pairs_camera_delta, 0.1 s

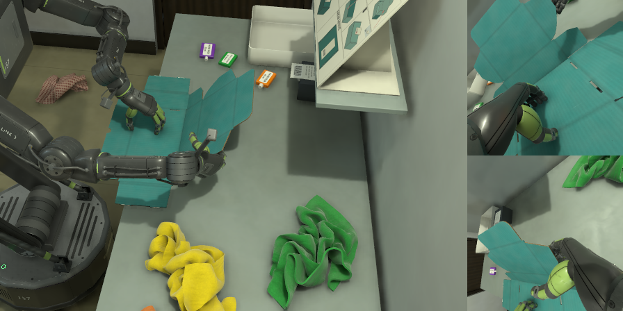R -76 -31 1498, -20 -50 84, 74 48 47, 73, tips 15 3 125, 21 91 125, 4 91 125, -12 91 122, -27 93 108. L -274 -83 1700, -10 67 74, -99 -11 -3, 62, tips 15 -9 125, 21 -85 125, 5 -86 125, -12 -86 122, -27 -86 110. Base. Camera 2028, 4 -67 -74

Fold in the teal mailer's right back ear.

R: position x=-16 y=+48 z=-1 rotation rx=-5.4 ry=-3.5 rz=-3.2 grip=-1 thumb thumb_x=+0 thumb_y=+0 thumb_z=+0 index index_x=+0 index_y=-1 index_z=+0 ring ring_x=+0 ring_y=+0 ring_z=+0 little little_x=+0 little_y=+0 little_z=+0 | L: position x=+3 y=-9 z=-5 rotation rx=+0.3 ry=+1.6 rz=+3.3 grip=+3 thumb thumb_x=+0 thumb_y=+1 thumb_z=+0 index index_x=+0 index_y=-1 index_z=+0 middle middle_x=-1 middle_y=-3 middle_z=+0 ring ring_x=+0 ring_y=+0 ring_z=+0 little little_x=+0 little_y=-2 little_z=-1 | base forward=+0 left=+0 turn_left=+0.0
